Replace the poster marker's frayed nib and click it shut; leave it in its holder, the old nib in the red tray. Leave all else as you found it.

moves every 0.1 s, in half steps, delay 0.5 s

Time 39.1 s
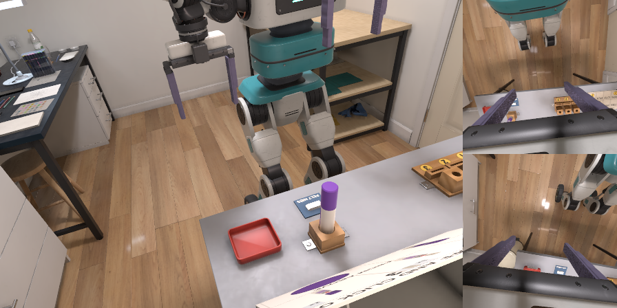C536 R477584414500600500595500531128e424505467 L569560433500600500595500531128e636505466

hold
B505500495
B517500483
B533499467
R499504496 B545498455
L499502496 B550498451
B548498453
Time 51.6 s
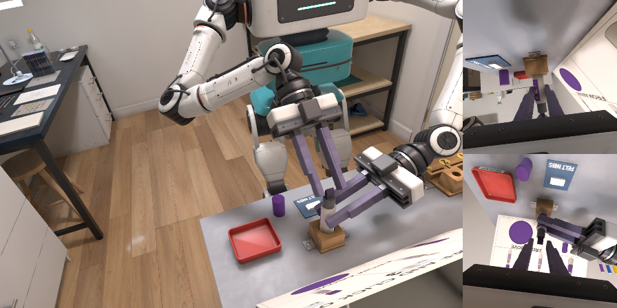C536 R534600344519571432596500527034e457580418 L530617345411533469532500405026e628549411

hold
hold
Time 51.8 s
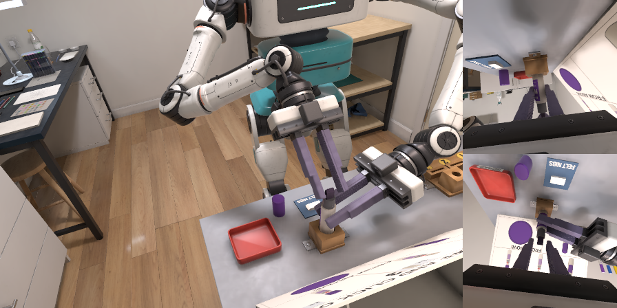C536 R534600344519571432596500527034e458581418 L530617345411533469532500405026e628549411

hold
R500500500
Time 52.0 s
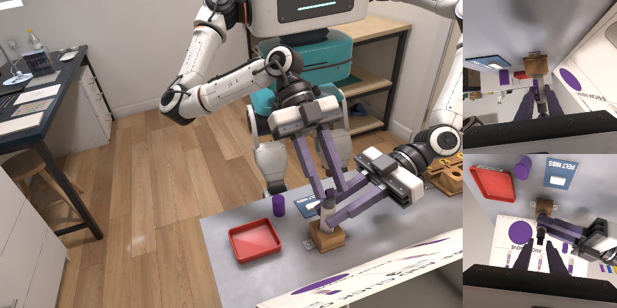C536 R534601344519571432596500527034e458581418 L530617345411533469532500405026e628549411

hold
hold
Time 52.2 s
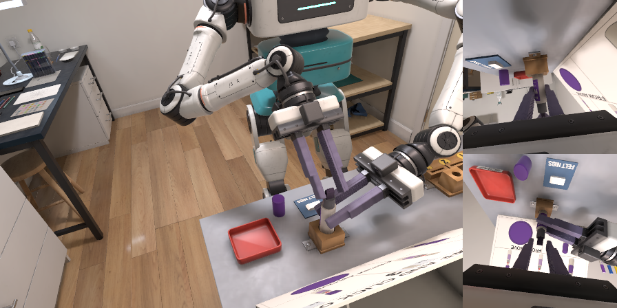C536 R534601344519571432596500526033e458581418 L530617345411533469532500405026e628549411

R500494500
R500488502
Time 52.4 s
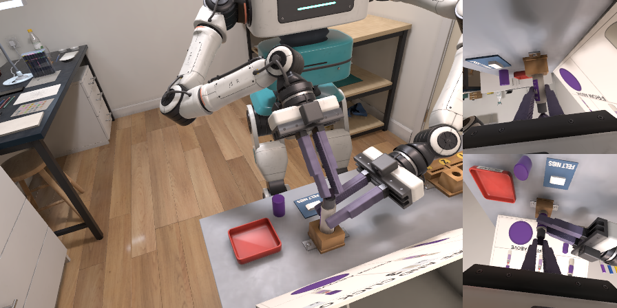C536 R534601344519571432596500526014e458581418 L530617345411533469532500405026e628549411

R498472502
R489462502
R465462503
R440472504
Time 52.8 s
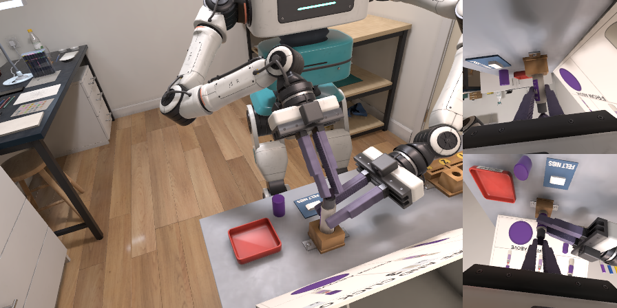C536 R534601344519571432596500526014e458581418 L530617345411533469532500405026e629549411

R420496504
R409520504e419484557
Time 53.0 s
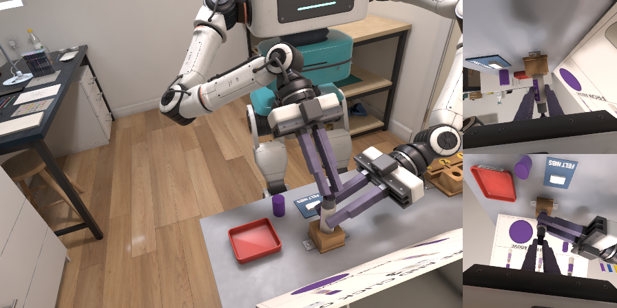C536 R534599344519570432596500526014e458580418 L530617345411533470532500405026e629549411

R416544503
R428564503
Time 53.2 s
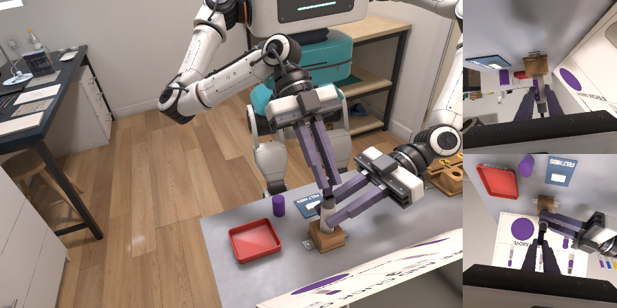C536 R532594344519571432596500527014e458579417 L530617345411533470532500405026e628549411

R434576505
R436582503
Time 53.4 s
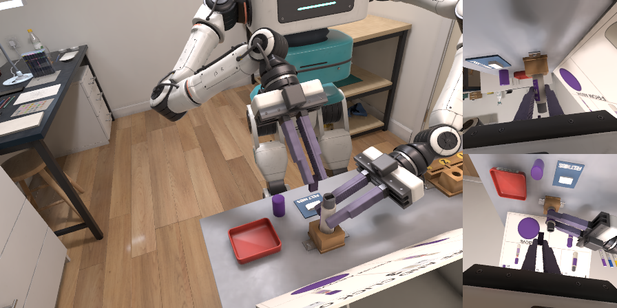C536 R524592345519571432596500527014e453577419 L530617345411533469532500405026e628549411

R446582503
R459576502
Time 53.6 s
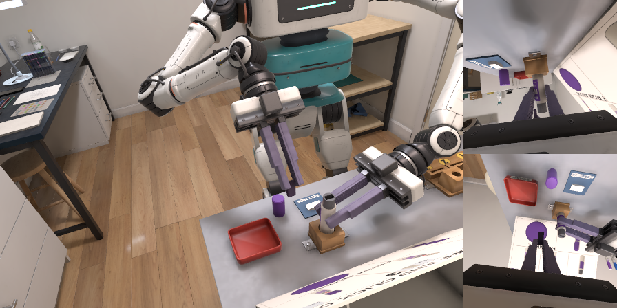C536 R514595345519571432596500526014e444575425 L530617345411533469532500405026e628549411

R475566501
R489554502
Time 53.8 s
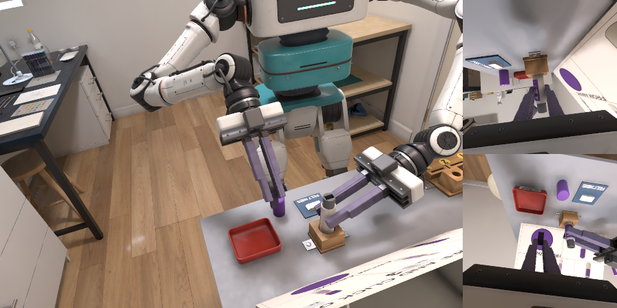C536 R506603345519571432596500527014e437575432 L530617345411533469532500405026e628549411

R498538502
R500524500
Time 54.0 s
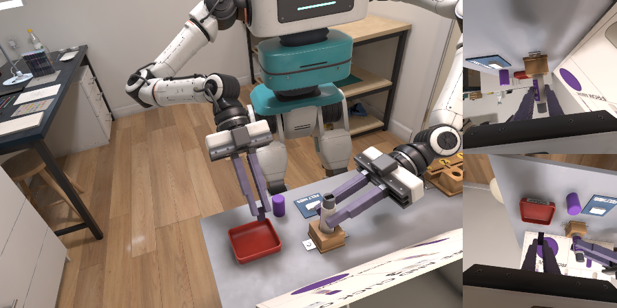C536 R500612346519571432596500527014e432574439 L530617345411533469532500405026e628549411

R502512500
hold
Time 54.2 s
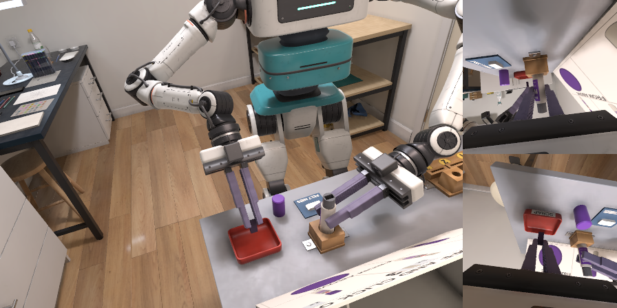C536 R496620346519571432596500527014e430575444 L530617345411533469532500405026e628549411

hold
hold
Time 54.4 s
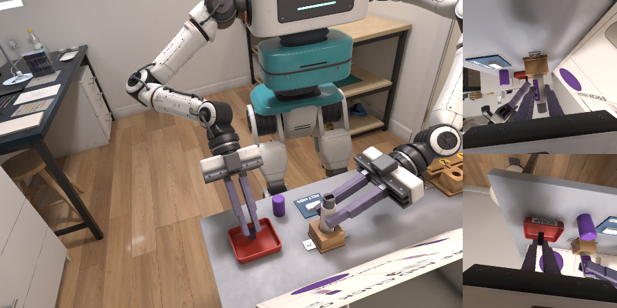C536 R495626346519571432596500527014e430576446 L530617345411533469532500405026e628549411

R500500500500500500518
hold
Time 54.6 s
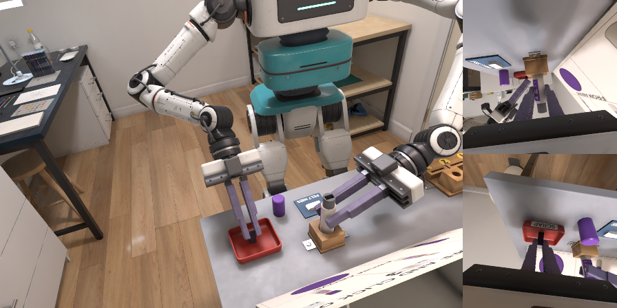C536 R495628346519571432596500527014e430577446 L530617345411533469532500405026e628549411

hold
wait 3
R500490500
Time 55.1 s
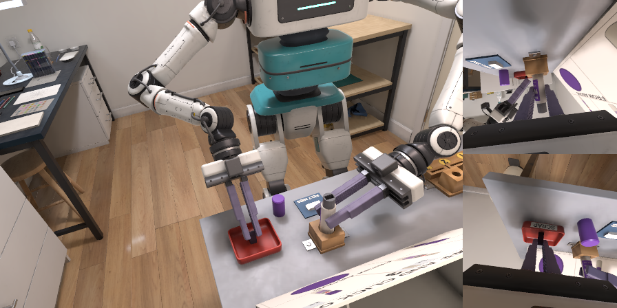C536 R495628346519571432596500527014e430577446 L530617345411533469532500405026e628549411

R500476500
R502460502502504498500
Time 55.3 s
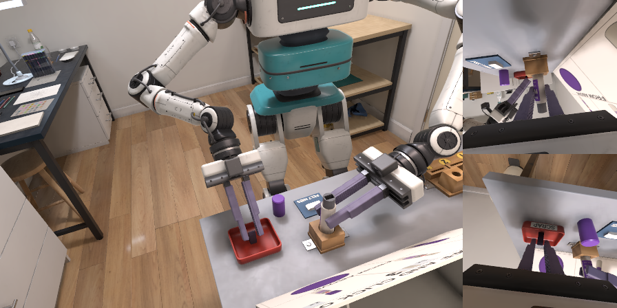C536 R495628346519571432596500527032e430577446 L530617345411533469532500405026e628549411

R509446506507512497500
R518450510513524495500
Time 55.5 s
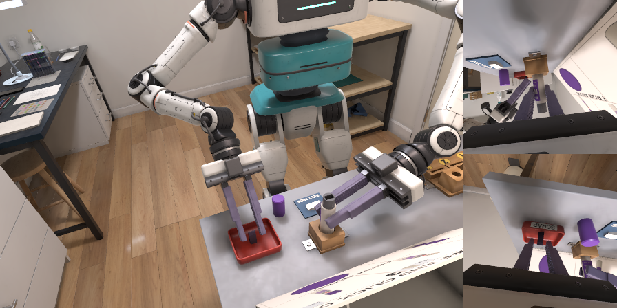C536 R495628346519571432596500527032e430577446 L530617345411533469532500405026e628549411

R529466516521540488500e545524448
R536480522526550485500e564532438
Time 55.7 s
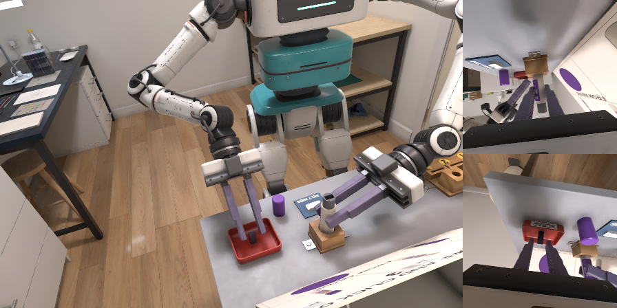C536 R495626346519571432596500526032e430577446 L530617345411533469532500405026e628549411

R538486524526552485500
R539488527528552485500
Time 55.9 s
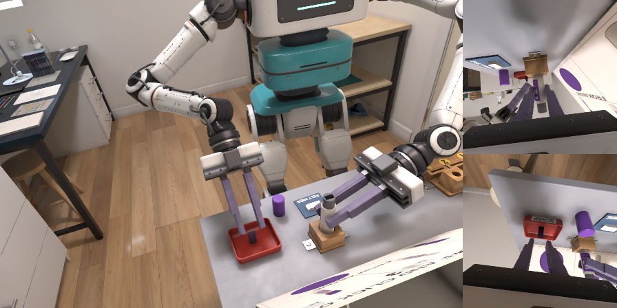C536 R495621347518571432597499524032e430576445 L530617345411533469532500405026e628549411

R541490529530554486500
R543494529530554486500
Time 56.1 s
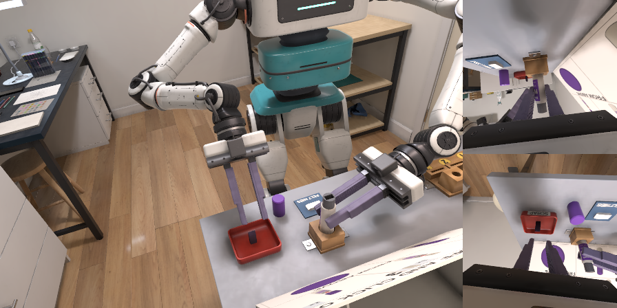C536 R498616348512575435599494512032e432577442 L530617345411533469532500405026e628549411

R543502531530554486500e567492451
R544508532528554485500e545472452
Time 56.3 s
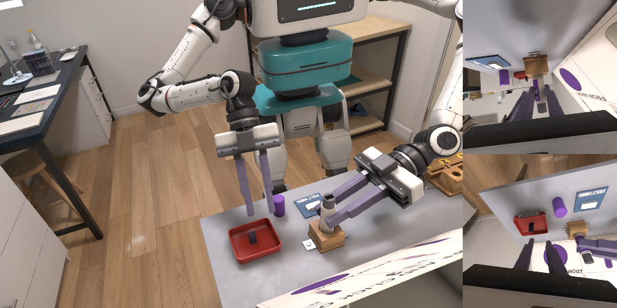C536 R502614351505581441599488492032e439580435 L530617345411533469532500405026e628549411

R543512529528554485500e535468458
R545514528528552485500e532472466
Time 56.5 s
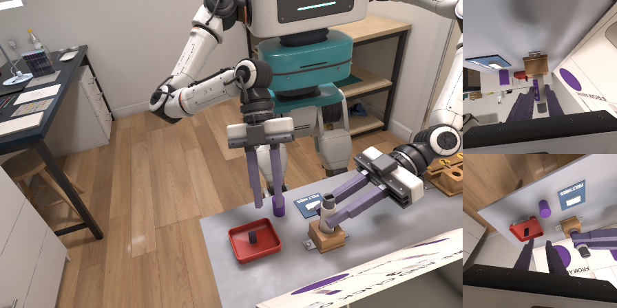C536 R507613354499586450594484470032e448583428 L530617345411533469532500405026e628549411

R547514528528554483500e526472471
R543518527526550485500e519478479
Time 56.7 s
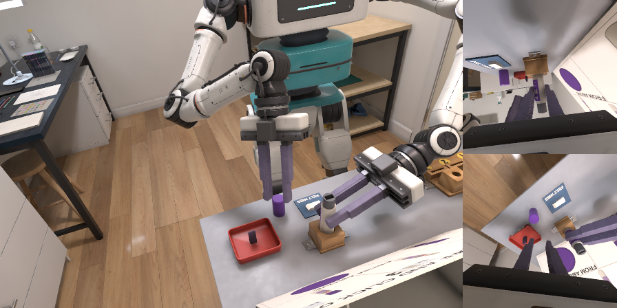C536 R512613357495592461585483449032e458585422 L530617345411533469532500405026e628549411

R538526522521542488500e511484488
R527532516514530491500e499488494
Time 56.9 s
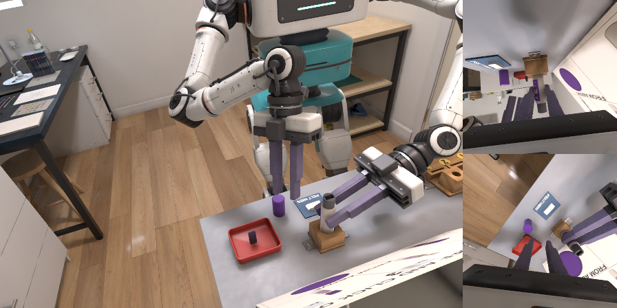C536 R517614360492596472571485431032e463582417 L530617345411533469532500405026e628549411

R514532509508514493500e490492498
R505522503503506496500e490494500
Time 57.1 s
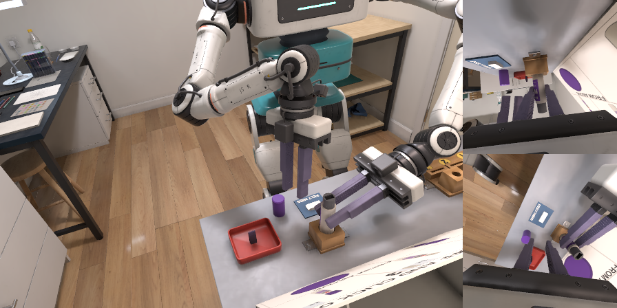C536 R521615363493598484555490417032e467579412 L530617345411533469532500405026e628549411

R500510500500502498500
hold
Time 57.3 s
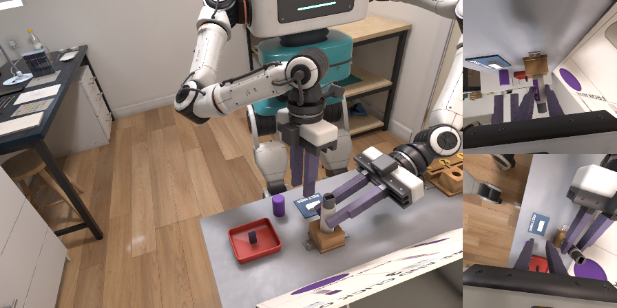C536 R526618366496600494538496408032e470576410 L530617345411533469532500405026e628549411

hold
hold
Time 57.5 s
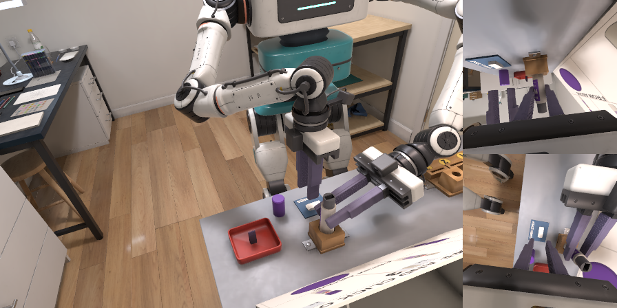C536 R529621368499600499529500404032e470575409 L530617345411533469532500405026e628549411

R500508498
R502520498
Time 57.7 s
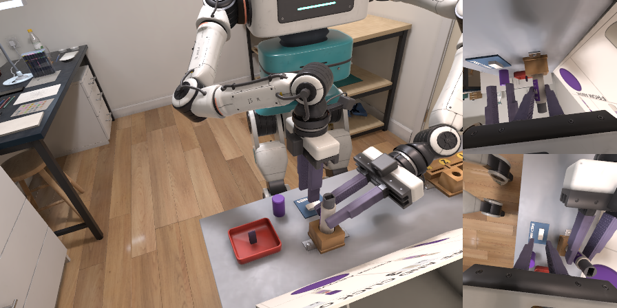C536 R529623368500600500527500404032e469574409 L530617345411533469532500405026e628549411

R502532500
R500538500
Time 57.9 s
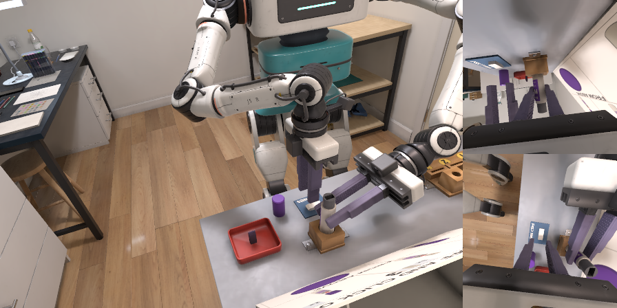C536 R529624368500600500527500404032e469574409 L530617345411533469532500405026e628549411

R500536498
R500530500
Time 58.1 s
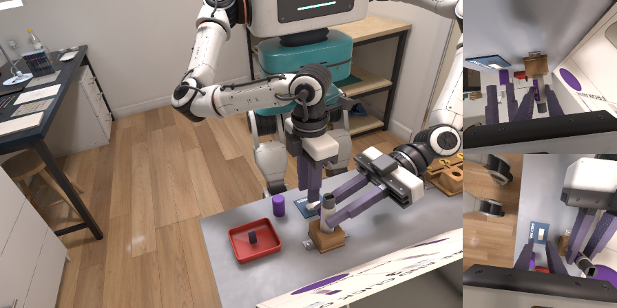C536 R529624368500600500527500404032e469574409 L530617345411533469532500405026e628549411

R502520500
R500512500
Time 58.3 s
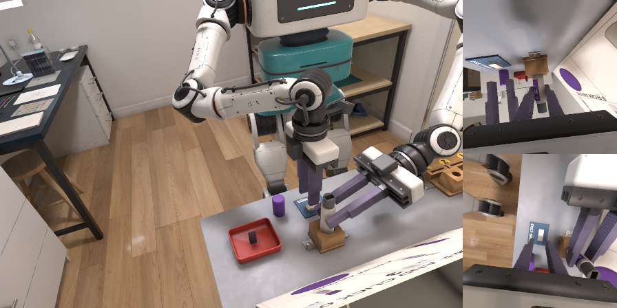C536 R529627368500600500527500404032e469575409 L530617345411533469532500405026e628549411

hold
hold
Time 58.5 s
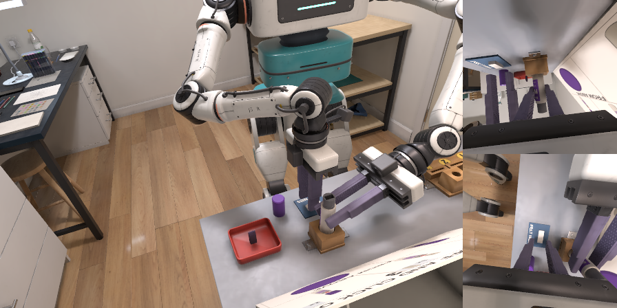C536 R529631368500600500527500404032e469577410 L530617345411533469532500405026e628549411

R500500500500500500468
hold
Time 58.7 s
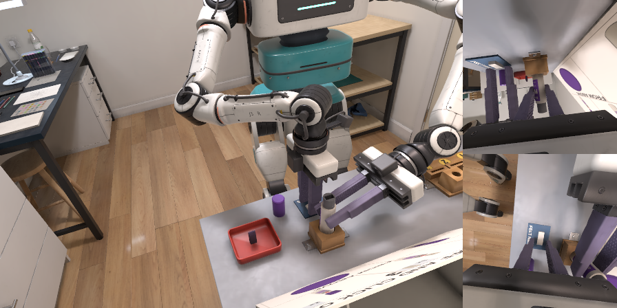C536 R529634368500600500527500404032e469578411 L530617345411533469532500405026e628549411

hold
hold
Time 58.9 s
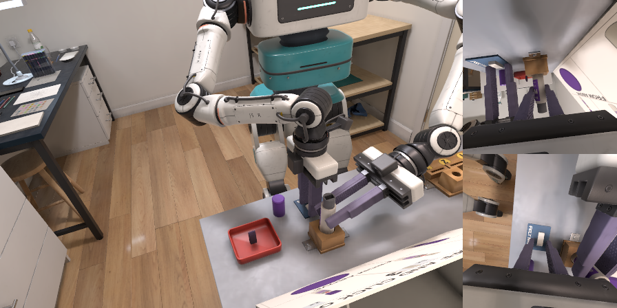C536 R529635368500600500528500404032e470578411 L530617345411533469532500405026e628549411

hold
hold
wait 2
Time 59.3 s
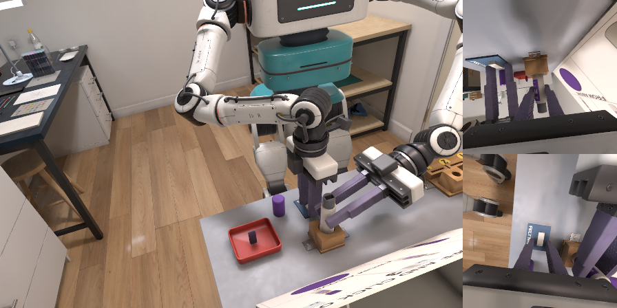C536 R529635368500600500528500404032e469578411 L530617345411533469532500405026e628549411

R500484500
R500464500498500500500
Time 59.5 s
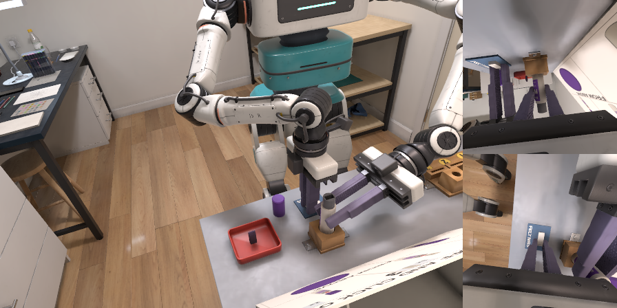C536 R529635368500600500528500404014e469578411 L530617345411533469532500405026e628549411

R498446498493496503500
R497438493488490508500e492460480
R496444489476480516500e486450477
R495458485465472519500e489462485
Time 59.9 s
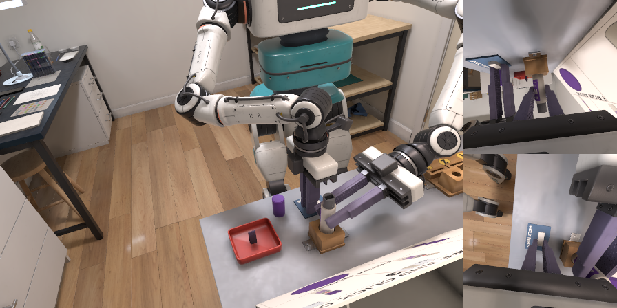C536 R529635368500600500528500404014e469578411 L530617345411533469532500405026e628549411

R495466483459468522500
R498468481458464524500
